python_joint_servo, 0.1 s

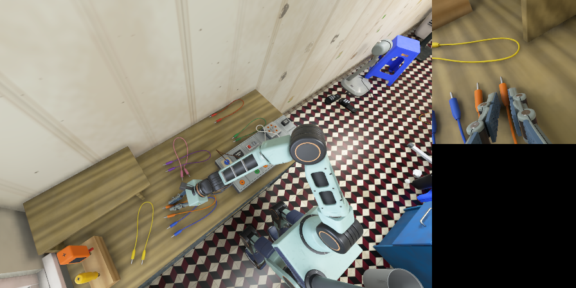R joints 0 44 38 113 118 8 15, 482 419 23, 24 68 -69, 94 -33 1, 17. Torso joints 309. Base. Camera 248 396 952, 36 -30 -88, -58 -81 4
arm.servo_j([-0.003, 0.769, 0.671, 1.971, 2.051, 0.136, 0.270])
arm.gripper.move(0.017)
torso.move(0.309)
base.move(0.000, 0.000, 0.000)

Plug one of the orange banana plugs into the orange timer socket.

arm.servo_j([-0.025, 0.783, 0.649, 1.955, 2.061, 0.133, 0.258])
arm.gripper.move(0.010)
